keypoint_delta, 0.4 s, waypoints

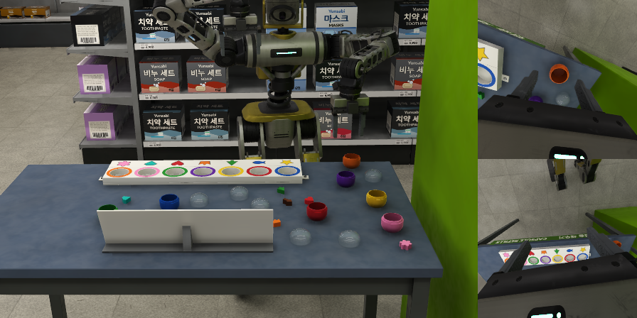R -5 452 2061, 0 100 0, 99 0 11, 110. L 330 669 1826, 0 100 1, 99 0 11, 73. Base. Camera 779, -1 38 92, 100 2 0

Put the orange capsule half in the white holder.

R499501500 L510544482501501497501501497
